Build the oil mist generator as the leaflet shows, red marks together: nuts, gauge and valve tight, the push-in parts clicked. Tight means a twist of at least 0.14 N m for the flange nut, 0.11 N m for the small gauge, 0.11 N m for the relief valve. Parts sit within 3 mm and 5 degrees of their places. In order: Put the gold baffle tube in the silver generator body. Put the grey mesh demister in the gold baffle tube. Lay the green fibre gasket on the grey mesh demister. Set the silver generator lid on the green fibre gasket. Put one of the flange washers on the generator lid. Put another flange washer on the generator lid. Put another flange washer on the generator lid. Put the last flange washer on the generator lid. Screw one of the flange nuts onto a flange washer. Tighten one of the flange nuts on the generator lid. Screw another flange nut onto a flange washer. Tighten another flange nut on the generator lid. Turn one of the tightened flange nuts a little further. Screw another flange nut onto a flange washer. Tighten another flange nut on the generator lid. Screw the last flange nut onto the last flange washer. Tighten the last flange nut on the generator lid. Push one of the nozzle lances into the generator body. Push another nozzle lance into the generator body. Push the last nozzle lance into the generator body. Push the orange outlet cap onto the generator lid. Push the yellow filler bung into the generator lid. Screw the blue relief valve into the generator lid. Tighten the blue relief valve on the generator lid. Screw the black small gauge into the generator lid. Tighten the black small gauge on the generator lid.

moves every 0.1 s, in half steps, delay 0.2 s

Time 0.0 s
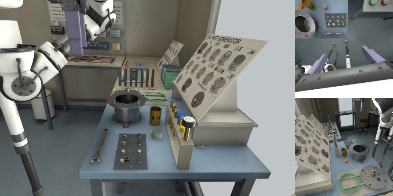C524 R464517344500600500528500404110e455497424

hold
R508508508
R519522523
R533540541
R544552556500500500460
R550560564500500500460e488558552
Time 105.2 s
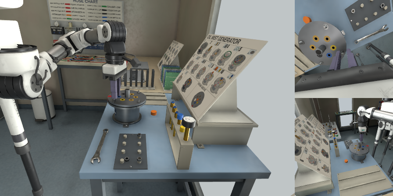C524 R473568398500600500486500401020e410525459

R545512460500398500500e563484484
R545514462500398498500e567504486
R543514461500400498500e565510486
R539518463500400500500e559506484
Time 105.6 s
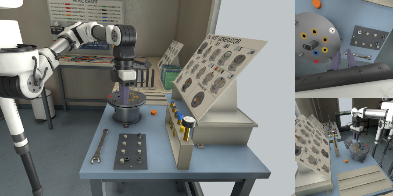C524 R482570390499600500554500416020e421516454

R535522467500398500500e557516486
R533528471500398500500e547508486
R529536473500400498500e540512487
R525556477500408498500e540526489
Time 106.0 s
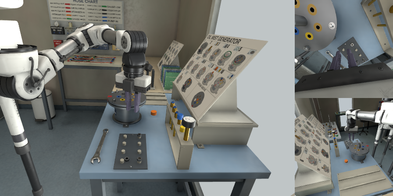C524 R490574382499600500596501473020e434518451

R523572481500418500500e536528493
R514566486500440500500
R504546494500462498500
R500522498500482498500
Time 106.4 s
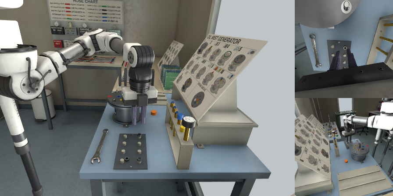C524 R496585377499600500592501539020e443522448

hold
R500500500
hold
hold
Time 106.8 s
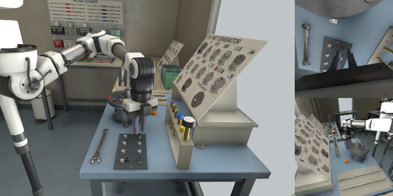C524 R497591376500600500584500555020e445523448

hold
hold
R500508502500498500500
R502518502
R502520502
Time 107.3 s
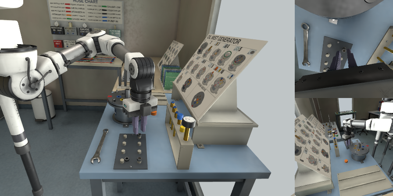C524 R497591376500600500584500554020e444523448

R500516500
hold
R500504500
hold
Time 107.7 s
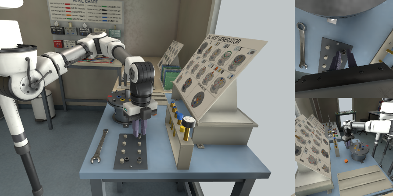C524 R497595377500600500583500555020e445524448

R500500500500500500497
hold
hold
hold
R500500500500500500497
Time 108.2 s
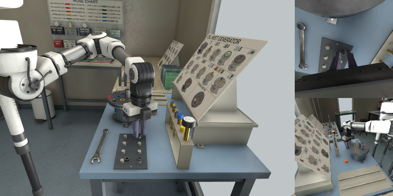C524 R497595377500600500583500555020e445524448

hold
R500500500500500500497
hold
R500500500500500500497
hold
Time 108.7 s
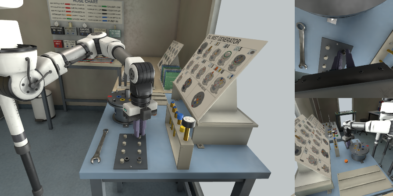C524 R497595377500600500583500555012e445524448

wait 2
R500478500500486500500
R500452502500470500500
R500424504500452500500
R500410508500436500500e480476503
R499416522500422500500e476494511
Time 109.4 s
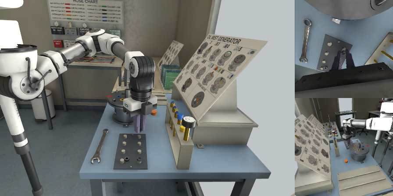C524 R497589377500600500575500566012e444521448

R497432538500410500500e469502515
R496452548500402500500e458484513
R496468552500400500500e459498517
R496478558500398500500e455498516
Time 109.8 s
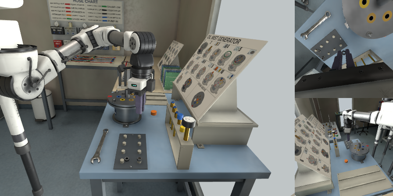C524 R496572382500600500525500597012e439518449

R496484564500398502500e450486512
R496484568500398502500e451494514
R494484566500398500500e453500514
R496486566500398500500e452488508
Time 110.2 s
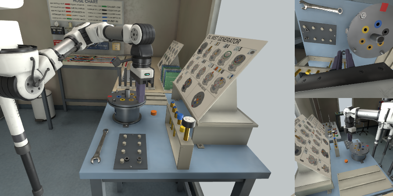C524 R495568395500600500453500588012e429516452

R496486566500398500500e458498509
R494486566502398500500e460498507
R494486568502398500500e458486501
R496486568500398500500e466496503
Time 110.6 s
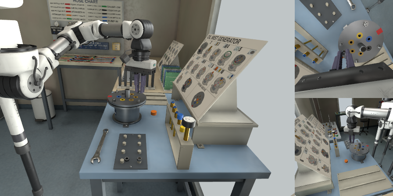C524 R494564409500600499406501533012e419515455

R496486564500402500500e470498503
R496492554500412502500e474490499
R497500542502426502500
R497516526502450500500
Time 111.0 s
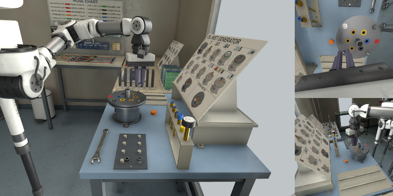C524 R493562423500600499408500462012e411514455

R498526514500470500500
R500520504500486500500
hold
hold
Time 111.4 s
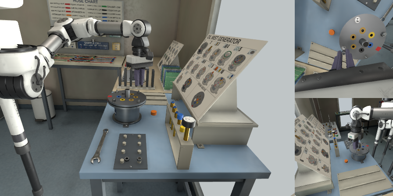C524 R492565427500600499425499434012e408512455

R500500500
hold
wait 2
R500512500
R500526498500500498500
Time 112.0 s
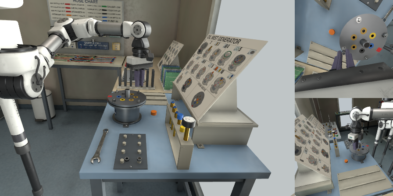C524 R492565427500600500426500433012e408512455

R500528498
R498522498
R500516500
R500514500
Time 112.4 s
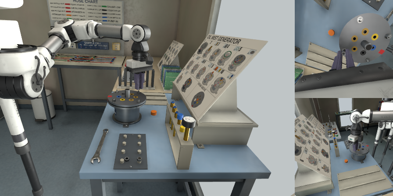C524 R492569427500600500426500433012e408514455

R500508500
hold
hold
R500504500500548500494
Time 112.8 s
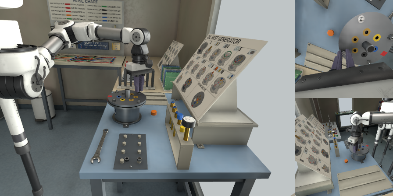C524 R492572427501600500426500433012e408515456

R500504500500594500494
R500504500500616500494e509550516
R500504500500618500500
R500504500500620500500
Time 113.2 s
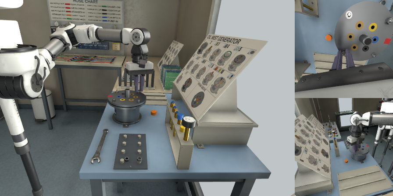C524 R492572427501600500405501470012e408518457

R500504498500620500500
R500504498500618500500
R500504498500618500500e504512502
R500504498500620500500
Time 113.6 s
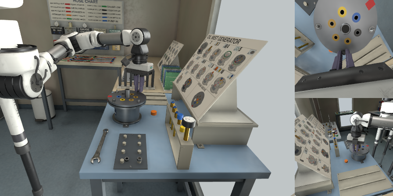C524 R492572427501600499415501552012e410527459

R500504498500620500500e500506502
R500504498500618500500e500492498
R500504498500618500500
R500502498500620500500e498498500
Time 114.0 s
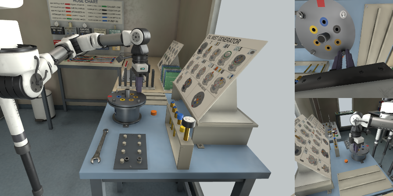C524 R492572427500600500483500599012e411529460

R500502498500620500500e498498500
R500502498500618500500
R500502498500618500500e500500500
R500502498500618500500e498498500
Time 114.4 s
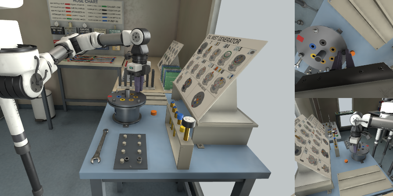C524 R492572427500600500563500578012e410528460

R500502498500618500500e498504502
R500502498500618500500e498498500
R500502498500618500500
R500502498500618500500e498498500
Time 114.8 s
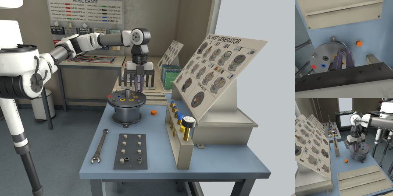C524 R492572427500600500600500504012e411529460

R500502498500618500500e498496500
R500502500500618500500e500508502
R500502500500618500500e498498500
R500502500500618500500
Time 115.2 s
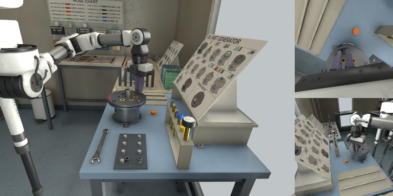C524 R492572427500600500568500427012e410528460

R500502500500610500510
R500502500500570500508
R500502500500528500500
hold
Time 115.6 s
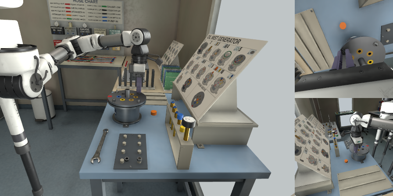C524 R492572427500600500495500400012e411531460

hold
hold
R500500500500490500500
R500500500500450500500e494478496
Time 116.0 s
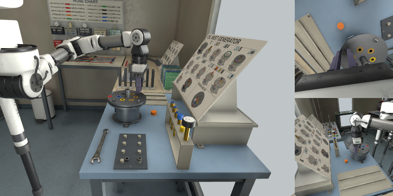C524 R492572427500600500490500401020e411532460

R500500500500408500500
R498498500500386500500
R500498498500380500500
R500500500498380500500
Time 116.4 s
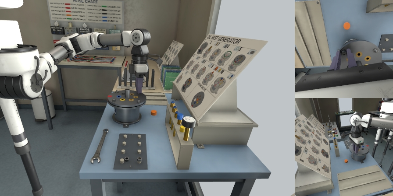C524 R492572427500600500534500406020e410528460

R500500500500380500500
R498500500500380500500e488454486
R500498500500380500500e494478494
R500500500498380500500e496492498
